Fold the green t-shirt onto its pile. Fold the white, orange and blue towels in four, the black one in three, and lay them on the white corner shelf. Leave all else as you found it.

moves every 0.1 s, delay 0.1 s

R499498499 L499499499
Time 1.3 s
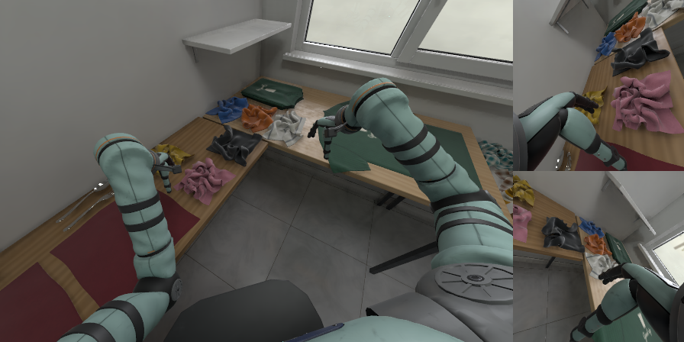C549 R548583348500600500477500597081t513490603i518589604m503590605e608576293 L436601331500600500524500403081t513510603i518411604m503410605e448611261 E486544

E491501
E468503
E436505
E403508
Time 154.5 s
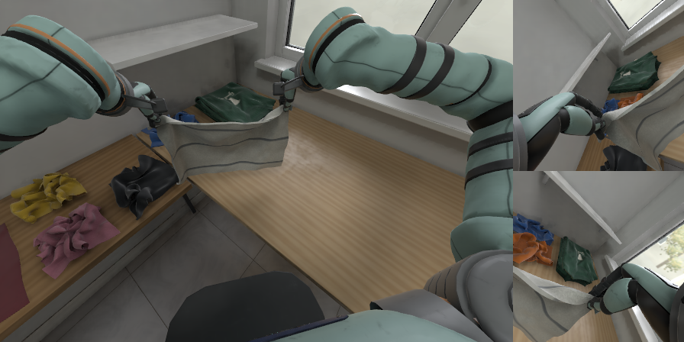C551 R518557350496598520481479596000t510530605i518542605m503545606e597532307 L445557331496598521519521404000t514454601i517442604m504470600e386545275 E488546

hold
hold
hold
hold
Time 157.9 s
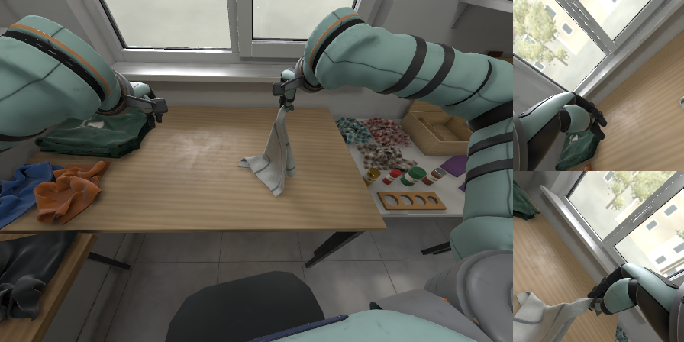C551 R518557350496598520481479596000t508530605i518540605m503546606e597532307 L445557330496598521519521404000t511437592i518458600m505471599e385545275 E488546

B493505458
Lt504499499i500503498m499498501 B494504467
Rm501483491 Lt503506504i501498500m499495503 B496502478
Lt501512508i502494502m499494504 B498501489
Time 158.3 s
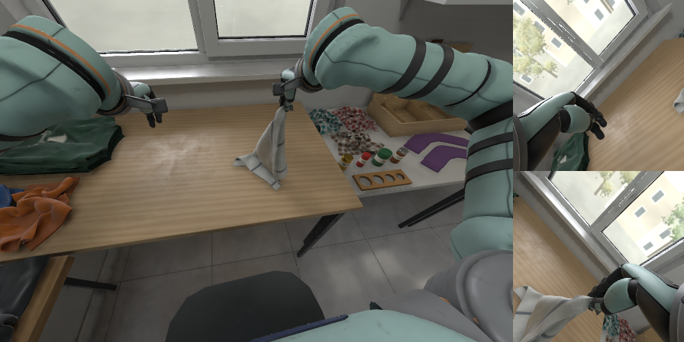C551 R518557350496598520481479596000t508530605i518540605m503546606e597532307 L445557331496598521519521404000t512437591i517458600m504470598e386545275 E488546

Lt498518511i501489503m499492505
Rm500483490 Lt498523513i502487504m498492505
Lt498521511
Lt498516507
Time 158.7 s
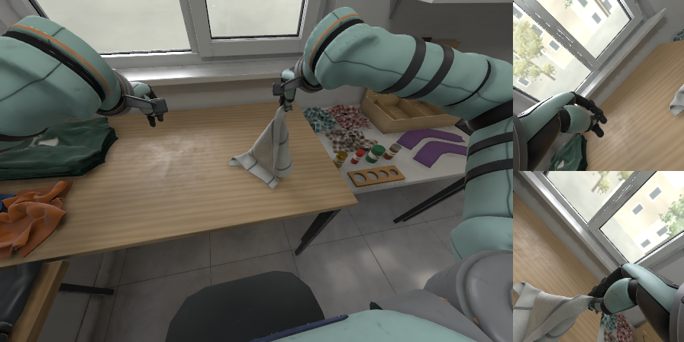C551 R518557350496598520481479596000t508530605i518540605m504546607e597532307 L445557331496598521519521404000t512444597i520450602m504465602e385545275 E488546

hold
Li499499500
Li499500500
Li499501500m500497501
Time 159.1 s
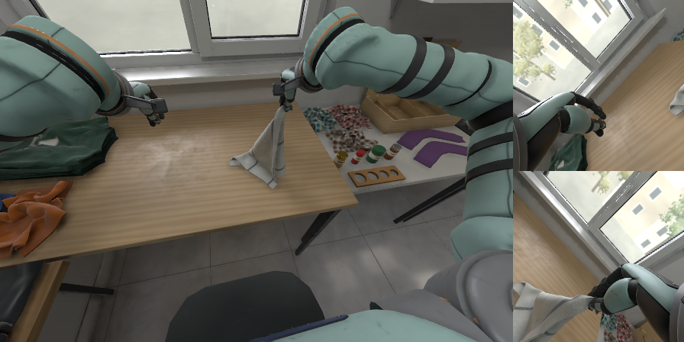C551 R518557350496598520481479596000t508530605i518540605m504546607e597532307 L445557330496598521519521404000t512455603i521444604m503463603e385545275 E488546

Li499501500
hold
Li499500500
E509503
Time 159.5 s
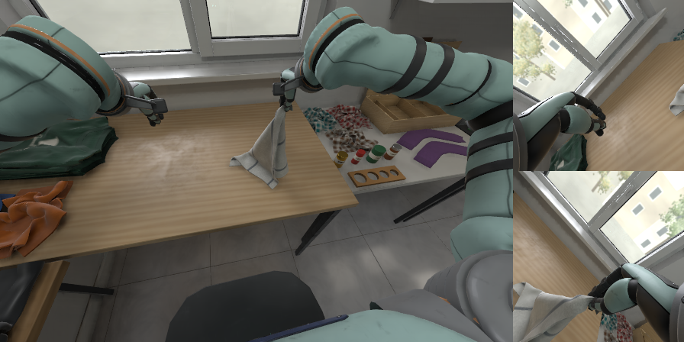C551 R518557350496598520481479596000t508530605i518540605m504546607e597532307 L445557330496598521519521404000t513455603i519444604m503463603e386545275 E488546

E528507
E545511
E546512
Li499500501
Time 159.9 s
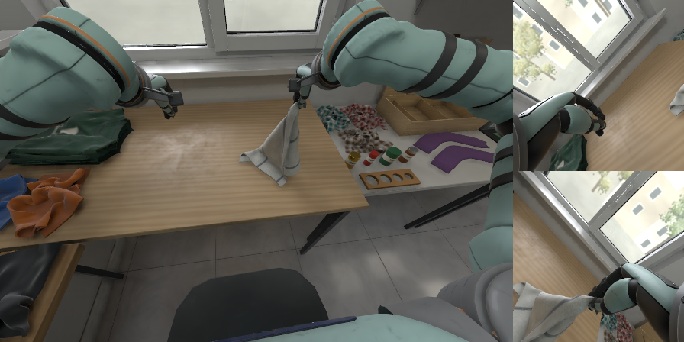C553 R529556348498598521490479597000t508530605i518540605m504546607e604532297 L455556335498598521510521403000t513456603i519444604m503463603e390545286 E494547

Lt497504501
hold
Li500501500
hold
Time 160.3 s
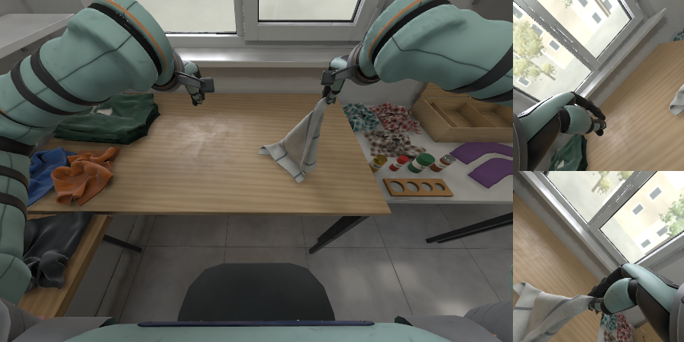C554 R541556344500598521500479598000t508530605i518540605m504546607e610531287 L466556340500598521500521402000t513456603i518444605m503463603e397544297 E500549

hold
hold
hold
R500499492 L499499494
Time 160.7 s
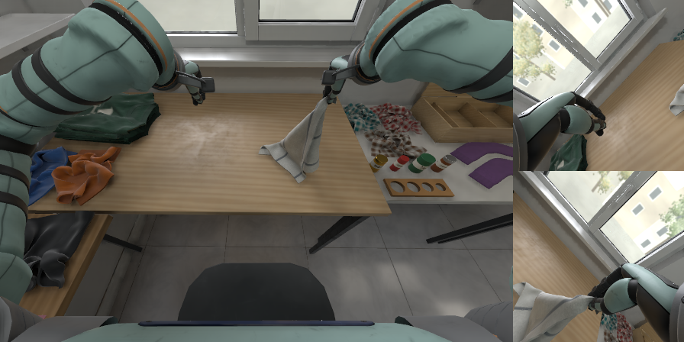C554 R541556344500598521501479598000t508530605i518540605m504546607e611531286 L466556340500598521499521402000t513456603i518445605m503463603e397544297 E500549

R501499485499500500500 L497499490499500500500
R502500478498500500500 L495501485498500500500
R503504472497501500500 L495504482498501500500
R503511471496501500500 L495511482496501500500
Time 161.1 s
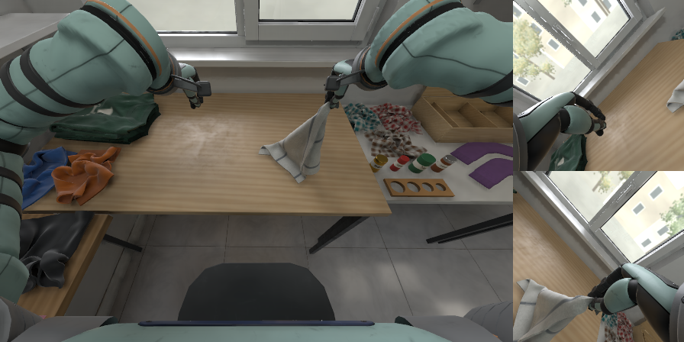C554 R542556339500598520501480598000t508530605i518540605m504546607e612530284 L465557336500598520500520402000t513456603i518445605m503463603e395543296 E500549

R503519475495501500500 L494518485495501500500
R502528488 L496527494e496522496
R500533502 L499533504498500500500e501532499
R500534512498500499500 L500534513e503535499
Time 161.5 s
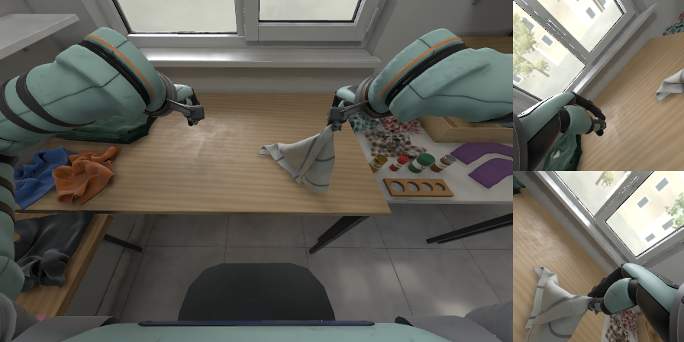C554 R543565330500599515502485599000t508530605i518539605m504546607e615531282 L463565331501599515498515401000t513456603i518445605m503463603e391547294 E500549

R500532518 L500532518499500501500e505534499
R500527523499500500500 L500528522
R501523526 L500524526499500500500
R501521528500500500500 L500521529
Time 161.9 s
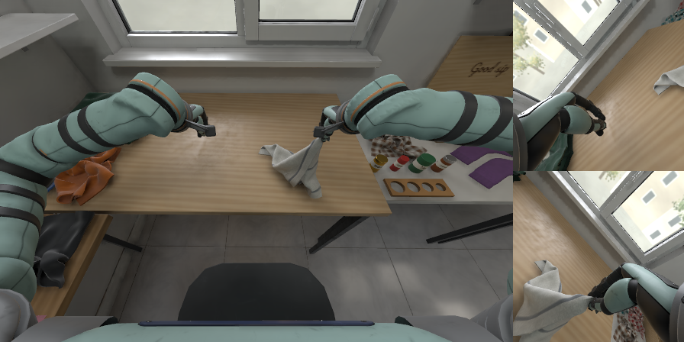C554 R543580337501599512502488599000t508530605i518539605m504546607e614541285 L463580338500599512498512401000t513456603i518445605m503463603e393561293 E500549

R500520531499500500500 L500520531500500500500
R500518532 L500518532500500500500
R501517533500500500500 L501517532
R501516533500500500500 L501516532500500500500
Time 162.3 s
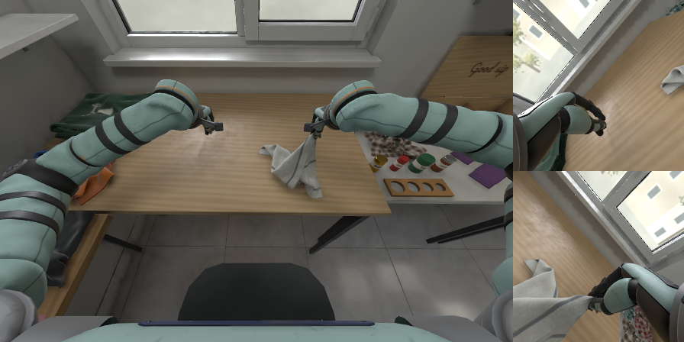C554 R543590351501600510502490599000t508530605i518539605m504546607e610549289 L463590353500599510498510401000t513456603i518445605m503463603e398569294 E500549

R500515533500500501500 L500515533499500500500
R500513534500500501500 L500513534
R501511534500500500500 L500512534
R501509531500500500500 L500509532500500499500
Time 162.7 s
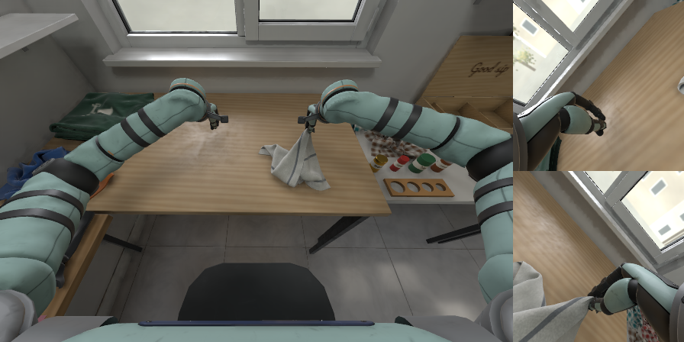C554 R544598366500600508502492600000t508530605i518539605m504546606e603555294 L464598367500600508498508400000t513456603i518445605m503463603e405572297 E500549

R500507527500500500500 L500506528
R500504522 L500504521501500500500
R500501515 L501501514
R500498507 L500499507
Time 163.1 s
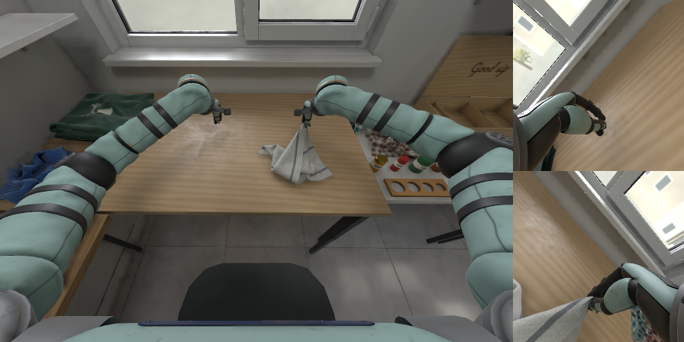C554 R544602378500600506502494600000t508530605i518539605m504546606e596558298 L464602380500600507498507400000t513456603i518445605m503463603e412572300 E500549

hold
L500497499500500500500
hold
hold
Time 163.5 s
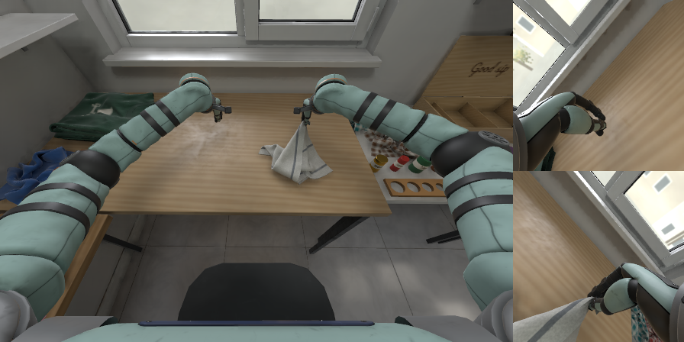C554 R544602380500600507502493600000t508530605i518539605m504546606e595558299 L464602382500600507498507400000t513456603i518445605m503463603e413571301 E500549

hold
hold
R499492495 L500498497t497506502i500499500m499495502
R499486491 L500497494t497517503i500495500m499487503
R498480487501500500500 L499497492t497525503i500491500m499476503
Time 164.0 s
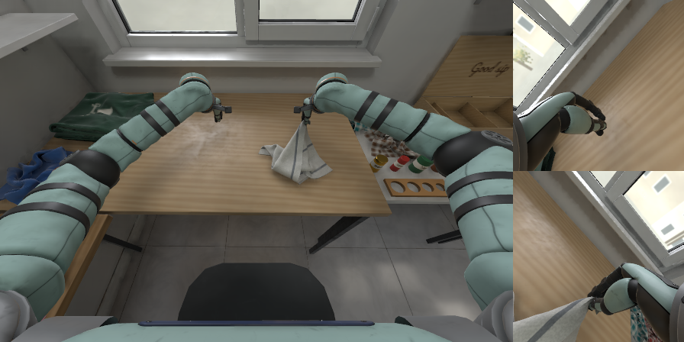C554 R544600379500600508502492600000t508530605i518539605m504546606e595558298 L464602382500600507498507400000t513457604i518444605m503461603e413571301 E500549

R498474483 L498497491t497527501i500491500m500480501
R497469480501500500500 L498496489t499519499m501484499
R496465480502500500500 L498496488t500511499
R496463480 L498496488t501505499
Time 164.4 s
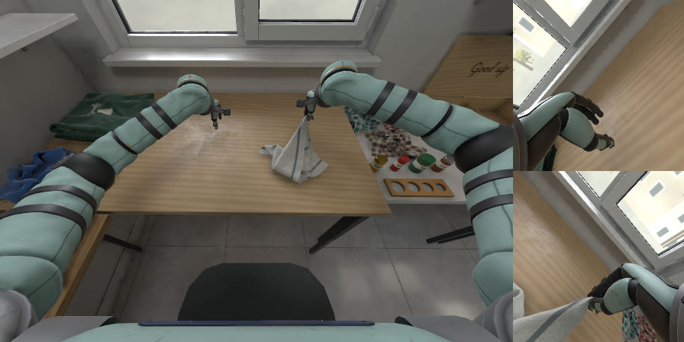C554 R543589372500599510502490599000t508530605i518539605m504546606e599553297 L463601378500600507498507400036t510485605i518435605m503437605e411572300 E500549

R496463480501500500500 L498496488m500498500
R496462481501500500500e503477498 L498496487t501500500
R496461482501500500500e502475498 L499497487t501500500
R495460484502500500500 L499497487
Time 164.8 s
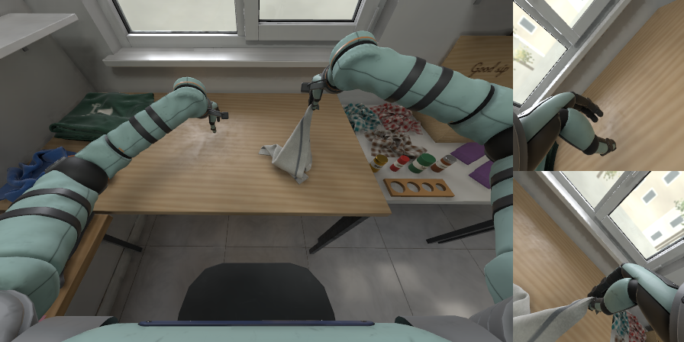C554 R541573364500599513502487599000t508530605i518539605m504546606e603544295 L463600373500600507498507400041t511487605i518434605m503434605e407573298 E500549

R495460485502500500500 L499496487t501500500m500500501
R495460485503500500500 L500496487t501500500
R495461485504500499500 L500497486
R495461486505500499500 L500497486499500500500
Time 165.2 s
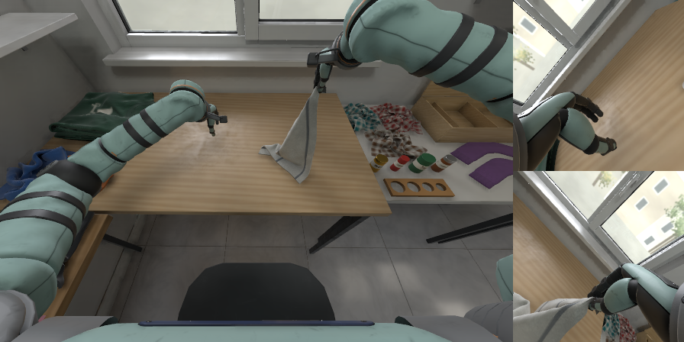C554 R539556358500598518502482598000t508531605i518539605m504546607e603534293 L463599367500600507498507400041t512487605i518434605m503434605e404573296 E500549

R495460487505500500500 L499497487
R495460488505500500500 L500498487
R494460489505499500500 L500498487499500500500
R495464491504500500500 L500498488
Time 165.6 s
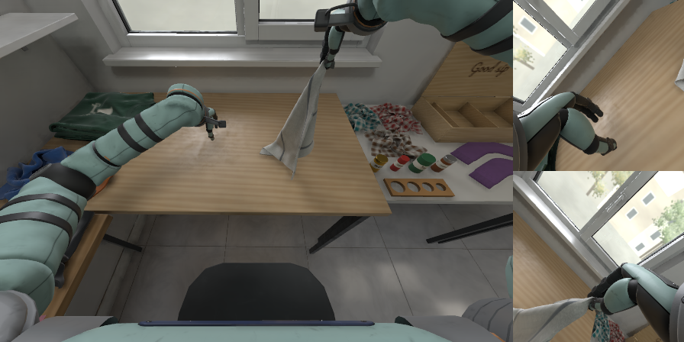C554 R537538353501597526502474597000t508531605i518539605m504546607e603524292 L462599362500600506498506400041t512487605i518434605m503434605e402574294 E500549

R496469493503500500500 L499498489
R496475494503500500500 L500498491
R497481495 L500498494
R499489497501500500500 L500498497
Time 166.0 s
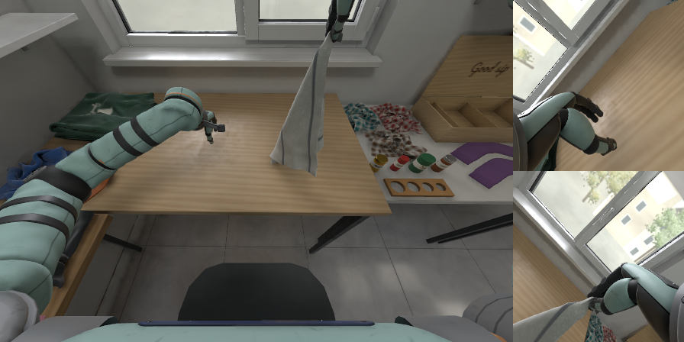C554 R535526351501595530502470595000t508531605i518539604m504546607e600517291 L462598358500600506498506400041t512487605i518434605m503434605e400574293 E500549

hold
hold
hold
hold
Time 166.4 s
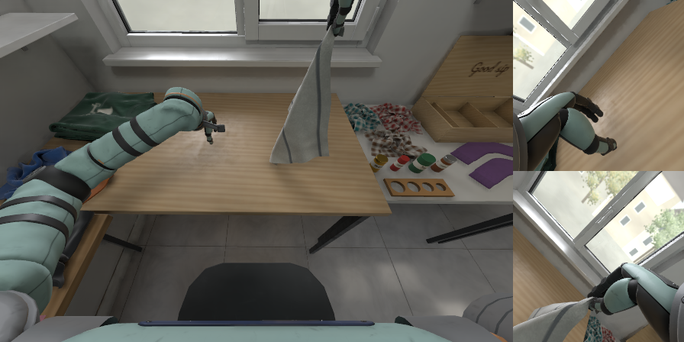C554 R535525351501595531502469595000t508531605i518539604m504546607e600516290 L462598357500600506498506400041t512487605i518434605m503434605e400574293 E500549

hold
hold
hold
hold
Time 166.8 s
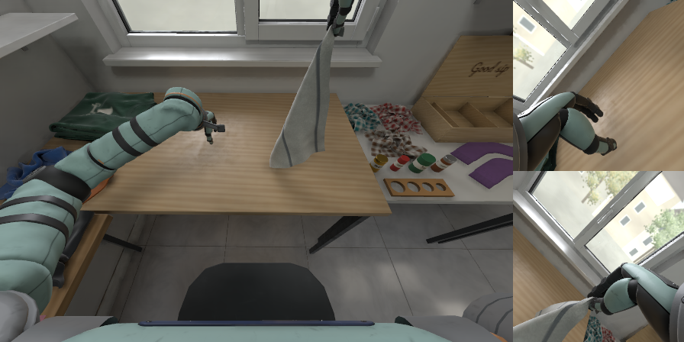C554 R535525351501595531502469595000t508531605i518539604m504546607e600516290 L462598357500600506498506400041t512487605i518434605m503434605e400574293 E500549

hold
hold
hold
hold
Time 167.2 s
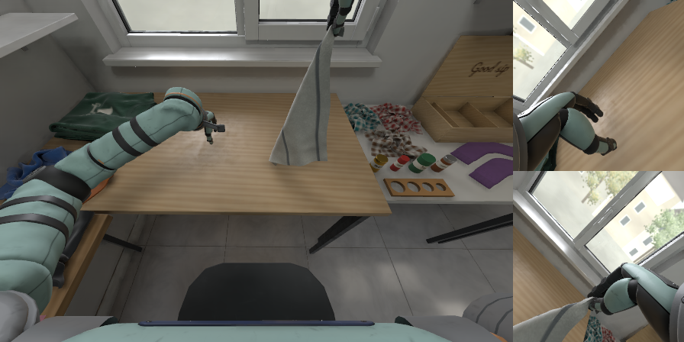C554 R535525351501595531502469595000t508531605i518539604m504546607e600516290 L462598357500600506498506400041t512487605i518434605m503434605e400574293 E500549

hold
hold
hold
hold
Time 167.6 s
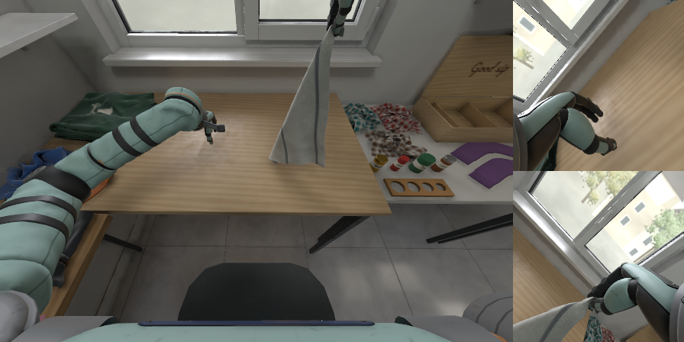C554 R535525351501595531502469595000t508531605i518539604m504546607e600516290 L462598357500600506498506400041t512487605i518434605m503434605e400574293 E500549

hold
hold
hold
hold
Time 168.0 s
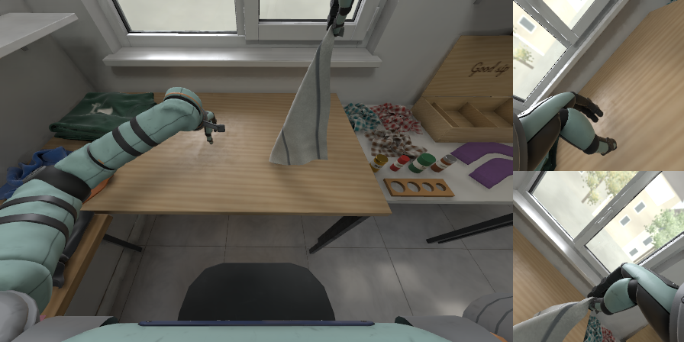C554 R535525351501595531502469595000t508531605i518539604m504546607e600516290 L462598357500600506498506400041t512487605i518434605m503434605e400574293 E500549

hold
hold
hold
hold
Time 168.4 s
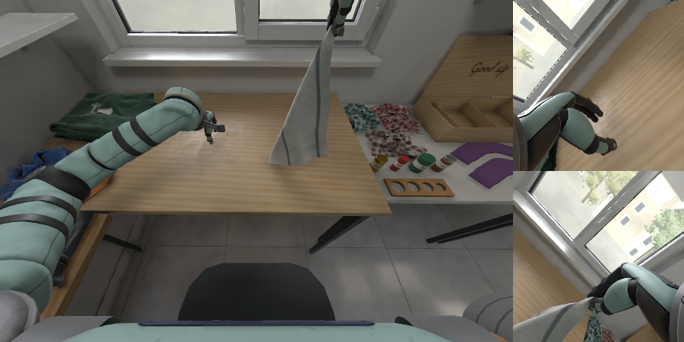C554 R535525351501595531502469595000t508531605i518539604m504546607e600516290 L462598357500600506498506400041t512487605i518434605m503434605e400574293 E500549

hold
hold
hold
hold
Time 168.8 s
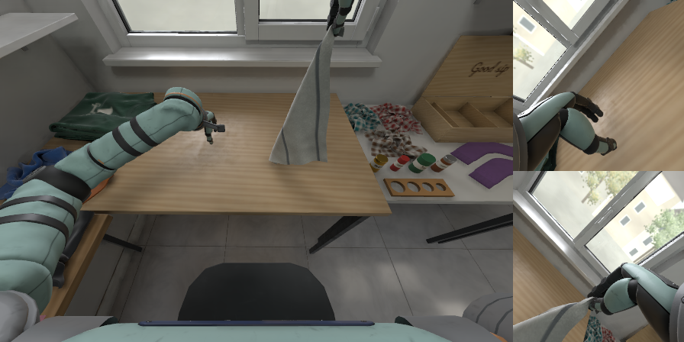C554 R535525351501595531502469595000t508531605i518539604m504546607e600516290 L462598357500600506498506400041t512487605i518434605m503434605e400574293 E500549

hold
hold
hold
hold
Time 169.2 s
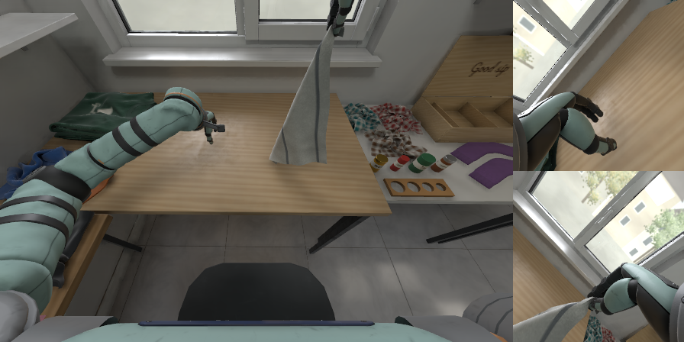C554 R535525351501595531502469595000t508531605i518539604m504546607e600516290 L462598357500600506498506400041t512487605i518434605m503434605e400574293 E500549

hold
hold
hold
hold
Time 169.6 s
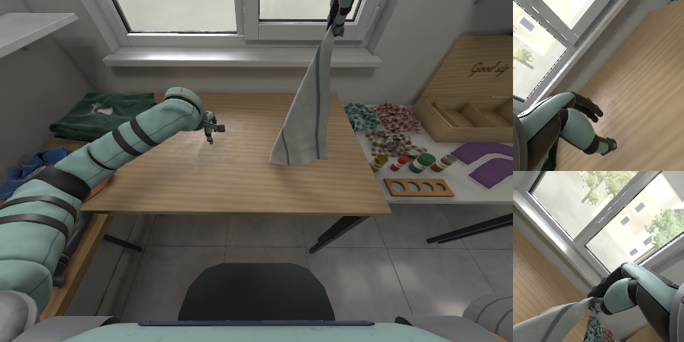C554 R535525351501595531502469595000t508531605i518539604m504546607e600516290 L462598357500600506498506400041t512487605i518434605m503434605e400574293 E500549

hold
hold
hold
R493498497500502500500
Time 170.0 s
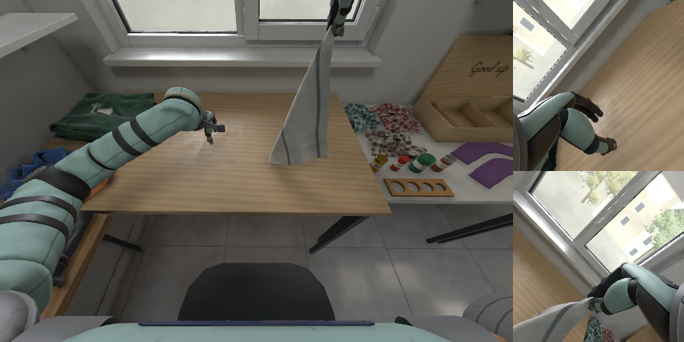C554 R535525351501595531502469595000t508531605i518539604m504546607e600516290 L462598357500600506498506400041t512487605i518434605m503434605e400574293 E500549

R486498496500505500500
R480497494500508500500
R475497493499510501500
R473497492499512501500
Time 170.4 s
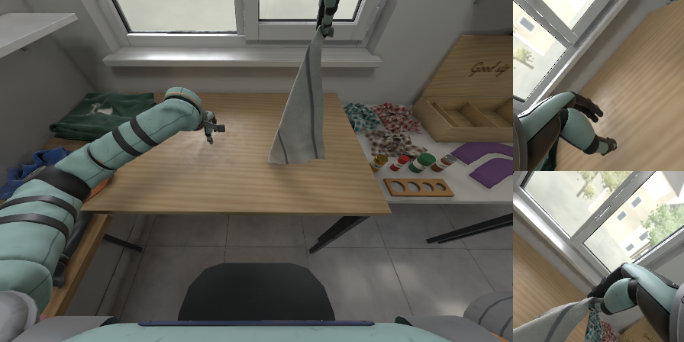C554 R528524349503595530511470595000t508531605i518539604m504546607e594512292 L462598357500600506498506400041t512487605i518434605m503434605e400574293 E500549

R475497492499514500500
R478497493499515500500
R482496494499515501500
R486497495499515501500
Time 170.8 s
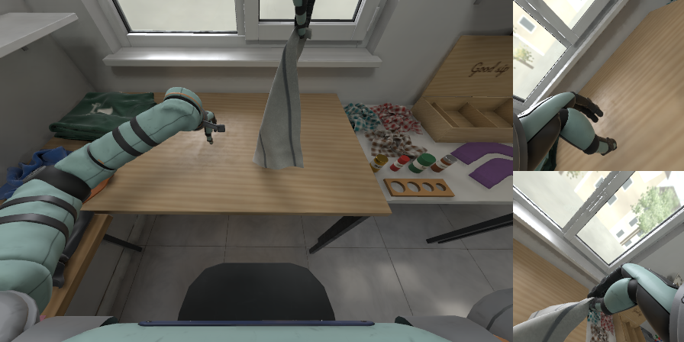C554 R518524347509596527531472591000t507531605i518538604m504546607e580502294 L462598357500600506498506400041t512487605i518434605m503434605e400574293 E500549

R489498495499514500500
R492498496499514500500
R494498497499515501500
R496498497499515501500e474485491
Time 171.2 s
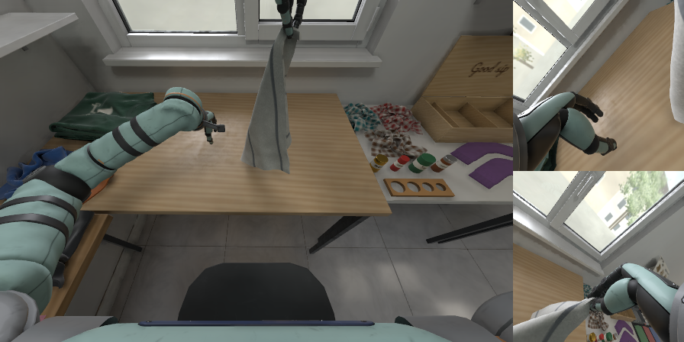C554 R513524345514597522552474582000t506531605i518538604m504546607e567494291 L462598357500600506498506400041t512487605i518434605m503434605e400574293 E500549

R498498498499514501500t512541475e475485488
R502501499499513501500
R507506500499511501500e486492492
R515514502499507501500e499495495 L501498499
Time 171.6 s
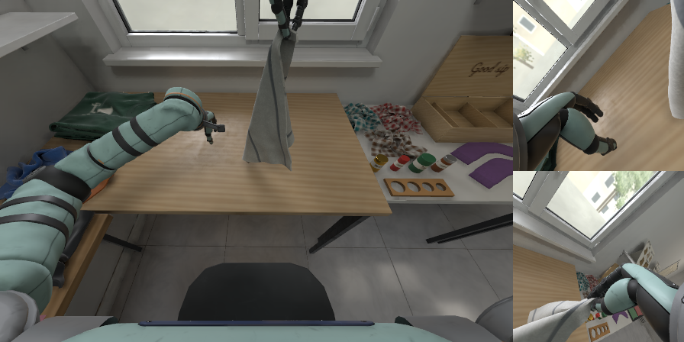C554 R513525345517597517568476569000t506531604i518537604m504546607e557487287 L462598357500600506498506400041t512487605i518434605m503434605e400574293 E500549

R523522502499504502500
R527526503498502502500
R527526504498502501500
R526526504499502501500
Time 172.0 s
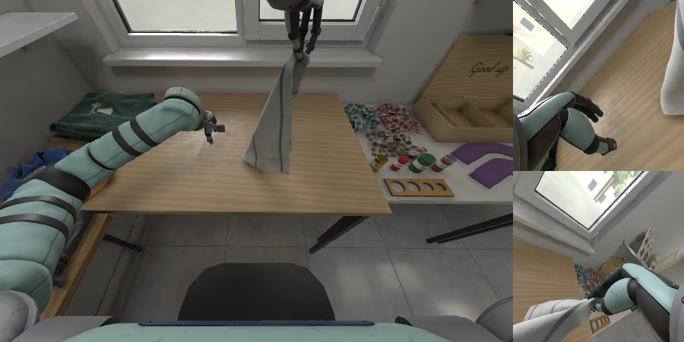C554 R522535347516598514573479565000t505531604i518537604m504546607e561487286 L462598357500600506498506400041t512487605i518434605m503434605e400574293 E500549

R525525504499501502500
R525525505
R526525505499499501500
R526525505499499501500e525520509
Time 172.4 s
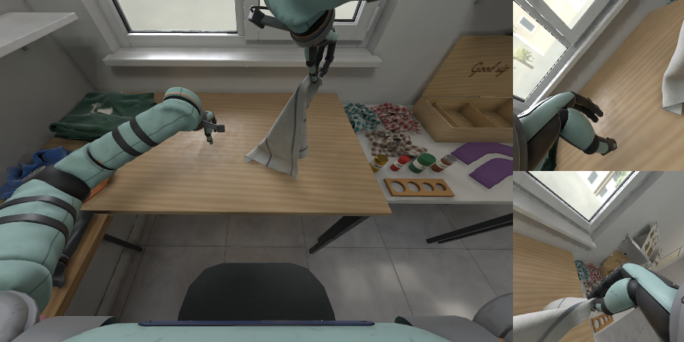C554 R534547349514598512574481565000t505531604i518537604m504546607e571492289 L462598357500600506498506400041t512487605i518434605m503434605e400574293 E500549

R526525506499499501500
R526525507499499501500
R526525507499499502500
R526524506499499501500
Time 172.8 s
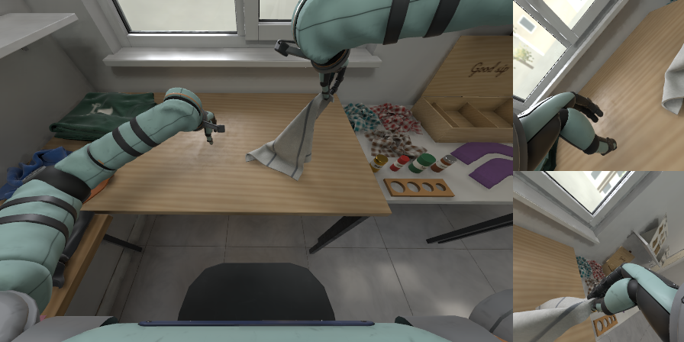C554 R545560353512599511573484566000t505531604i518537604m504546607e582501292 L462599357500600506498506400041t512487605i518434605m503434605e400574293 E500549

R527524506499499501500
R527523507499499501500
R527523507499499501500
R528522507499498501500e522523498
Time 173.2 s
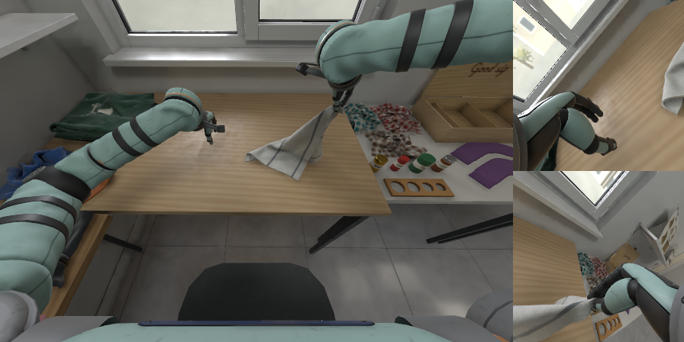C554 R557571356510599509572486568000t505532604i518537603m504546607e592509292 L462599357500600506498506400041t512487605i518434605m503434605e400574293 E500549

R528521507499497501500e523526497
R529521506499497502500e521523495
R529520506500496502500e518517493
R527517506500496501500e514514494
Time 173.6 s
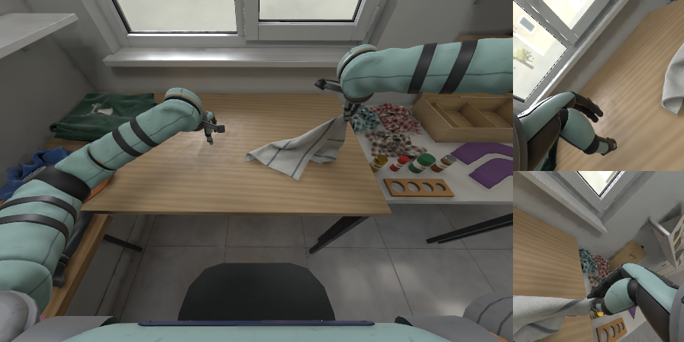C554 R569581360507599507569490571000t505532604i518537603m504546607e602519290 L462599357500600506498506400041t512487605i518434605m503434605e400574293 E500549

R523514505499497501500
R518510503499497501500
R513506502
R506502501
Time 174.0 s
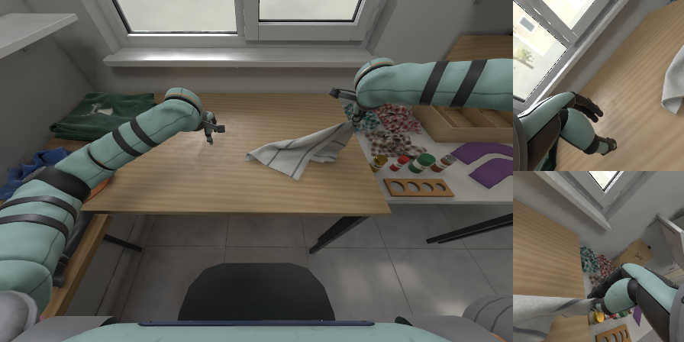C554 R579588362506600506566491575000t505532604i518537603m504546607e608524287 L462599357500600506498506400041t512487605i518434605m503434605e400574293 E500549

hold
hold
hold
R500498499
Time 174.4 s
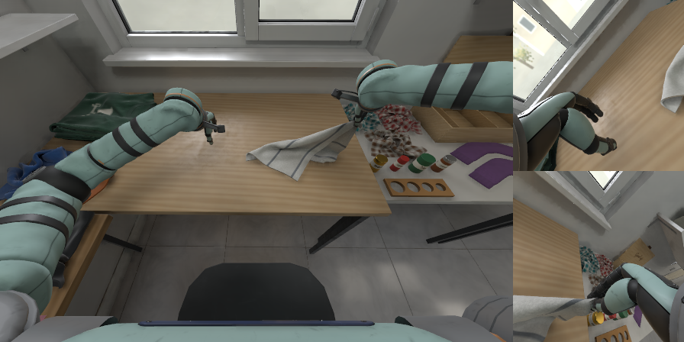C554 R580589362506600506566491575000t505532604i518537603m504546607e608525286 L462599357500600506498506400041t512487605i518434605m503434605e400574293 E500549

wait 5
R498498499
R497498499 B500498500
R496499498 B500496500
R496499498 B500495500
